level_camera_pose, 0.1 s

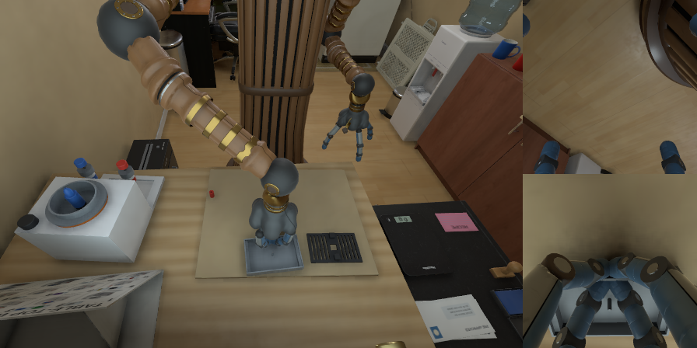R 53 678 330, 0 100 0, 78 0 -62, 2, tips 0 -11 178, 10 -1 178, -1 11 178, -12 1 178. L 423 741 841, 10 99 0, -97 10 -22, 195, tips 0 110 179, 110 0 179, 0 -110 179, -110 0 179. Base. Camera 1492, 3 76 65, 100 -4 0
R513669333500600500578500438002t500500500i500500500m500500500r500500500 L606685460510599500403510478195t500500500i500500500m500500500r500500500 B500500500

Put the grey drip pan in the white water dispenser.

R512667333500600500578500438000t500522484i466501473m502467475r532499476
